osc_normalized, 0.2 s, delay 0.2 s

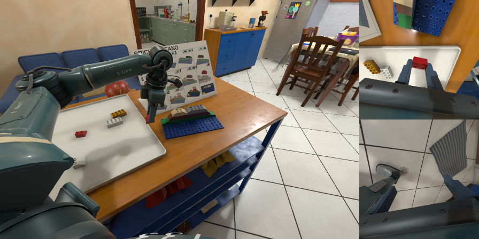R 6 -339 482, -43 0 -90, -69 -64 33, 110. L 428 357 958, -19 17 -97, -68 -73 1, 31. Base. Head 30 39. Camera 104 43 1292, 67 39 -63, 50 -86 0

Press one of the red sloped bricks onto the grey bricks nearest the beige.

[0.000, 0.000, 0.000, 0.000, 0.000, 0.000, -1.00, 0.296, -0.166, 0.054, 0.015, -0.007, -0.023, 0.56, 0.000, 0.000, 0.000, 0.000, 0.000]
